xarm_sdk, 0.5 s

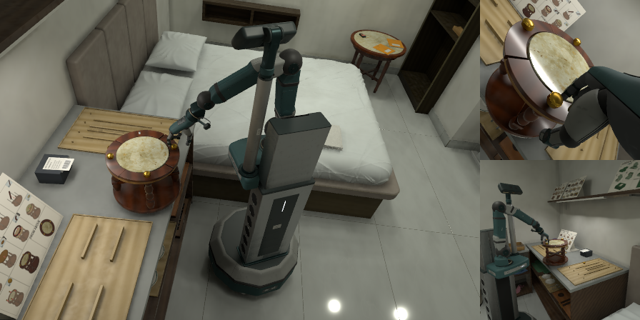R 100 440 1042, 0 -2 -100, 13 99 -2, 37, tips 15 14 124, 13 88 125, 6 44 74. Base. Camera -960 662 2048, 64 -31 -71, -34 -93 11
arm.set_servo_cartesian([99.9, 440.0, 1041.6, -178.9, 0.0, 172.8])
arm.set_gripper_position(328)
arm.move_thumb(15.2, 14.0, 124.1)
arm.move_index(13.3, 88.2, 125.2)
arm.move_middle(5.7, 43.9, 73.9)
base.move(0.0, 0.0, 0.0)

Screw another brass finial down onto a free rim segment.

arm.set_servo_cartesian([99.2, 420.7, 1042.3, -179.0, 0.0, 172.7])
arm.set_gripper_position(279)
arm.move_thumb(15.3, 14.7, 124.1)
arm.move_index(14.5, 76.9, 125.1)
arm.move_middle(5.7, 43.9, 73.2)
